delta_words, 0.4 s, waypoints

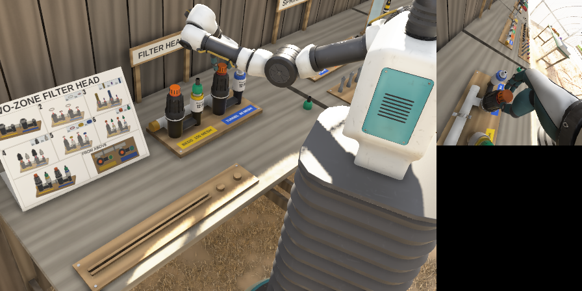R 64 772 1335, 0 100 -1, 84 0 54, 32, tips 17 22 124, 24 69 125, 6 69 125, -10 43 56, -22 41 51. Base. Camera 987, 4 65 76, 100 -6 0

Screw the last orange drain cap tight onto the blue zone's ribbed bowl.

R down 1 ccw 47 open 7t498498500i500505500m500504501r500496506l500498505 B500500500
